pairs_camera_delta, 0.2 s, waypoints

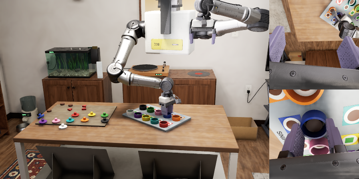R 198 135 1731, 3 95 30, -71 23 -66, 40. L 332 -238 1399, 3 95 30, -93 -8 36, 94. Base. Camera 705, -3 -95 -30

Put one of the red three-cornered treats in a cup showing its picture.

R: position x=-5 y=-19 z=-6 rotation rx=-0.1 ry=+0.0 rz=+0.0 | base forward=+0 left=+0 turn_left=+0.0
